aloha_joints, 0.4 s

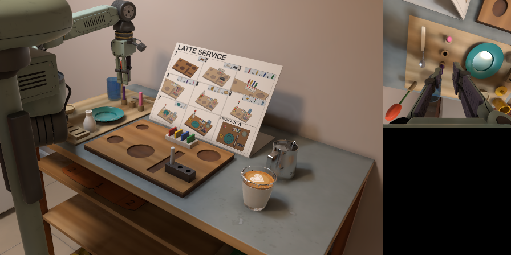R joints -67 104 81 78 77 102 62, 743 254 125, -1 -1 -100, -97 -25 1, 25. Torso joints 576. Base. Camera -167 -689 546, 74 51 -43, 59 -81 6
[-1.162, 1.819, 1.406, 1.357, 1.350, 1.785, 1.080, 0.21, 0.576, 0.000, 0.000, 0.000]

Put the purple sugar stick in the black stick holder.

[-1.132, 1.814, 1.427, 1.267, 1.381, 1.777, 1.139, 0.21, 0.576, 0.000, 0.000, 0.000]
